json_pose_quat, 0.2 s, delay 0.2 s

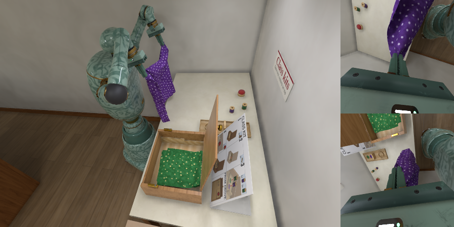R 294 -191 473, 29 -3 -96, -95 12 -29, 2. L 342 190 470, 29 -4 -96, -95 12 -29, 2. Base. Camera 575 -971 959, -16 69 -70, 99 9 -14
{"right": {"position": [0.294, -0.191, 0.473], "rotation": [0.101, -0.655, 0.741, -0.108], "gripper": 0.002}, "left": {"position": [0.342, 0.190, 0.470], "rotation": [0.097, -0.655, 0.741, -0.111], "gripper": 0.002}, "base": [0.000, 0.000, 0.000]}

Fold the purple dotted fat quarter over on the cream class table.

{"right": {"position": [0.293, -0.190, 0.474], "rotation": [0.101, -0.654, 0.742, -0.109], "gripper": 0.000}, "left": {"position": [0.346, 0.234, 0.471], "rotation": [0.098, -0.655, 0.741, -0.112], "gripper": 0.000}}
